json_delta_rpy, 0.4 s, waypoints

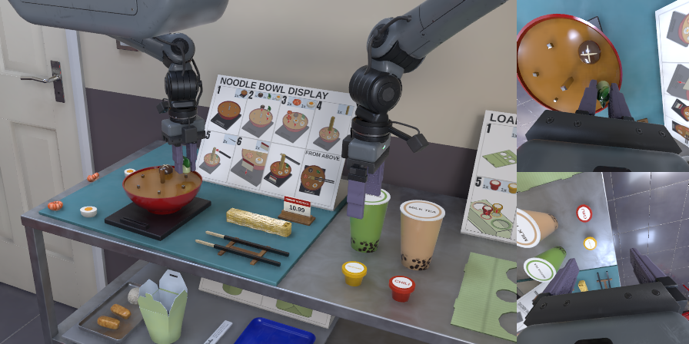R 268 -305 1079, 0 0 -100, -100 -7 0, 94. L 396 211 979, 0 0 -100, 88 -48 0, 24. Base. Camera -658 -633 1556, 78 47 -40, 52 -86 1

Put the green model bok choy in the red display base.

{"right": {"position": {"x": 0.4, "y": 0.0, "z": -0.4}, "rotation": {"roll": 0.1, "pitch": -0.4, "yaw": -0.1}}, "left": {"position": {"x": -0.3, "y": -0.9, "z": -13.1}, "grip": 0.00}, "base": {"forward": -0.3, "left": -0.4, "turn_left": 0.0}}
